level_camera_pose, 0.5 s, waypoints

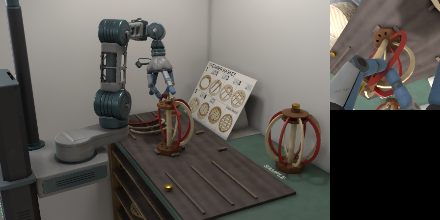R -23 510 1573, 6 96 -28, 92 6 39, 3, tips 0 -9 158, 115 0 145, 0 13 157, -119 0 143. Base. Camera 753, -1 35 94, 100 2 0
R494627643506596472592506539003t500500500i500500500m500500500r500500500 B500500500

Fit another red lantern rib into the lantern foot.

R494629643506596472592506539000t500503499m500497499
